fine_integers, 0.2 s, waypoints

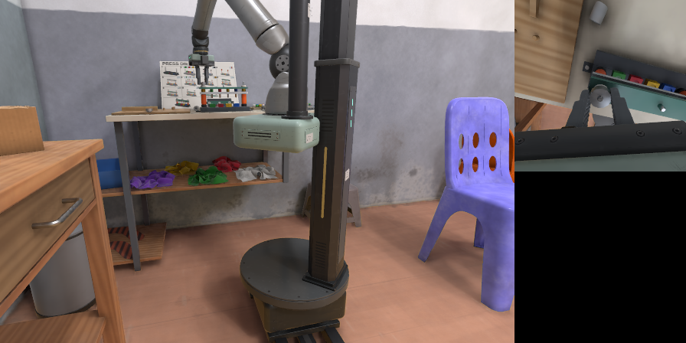R 559 -164 937, 0 0 -100, -42 -91 0, 27. Base. Camera -402 906 876, 51 -82 -26, -85 -52 -1
55928,-16397,93742,-30671,6761,-28,2746,0,0,0

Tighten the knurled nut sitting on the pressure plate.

55927,-16400,93743,-30518,7424,-26,46,5,-3,4
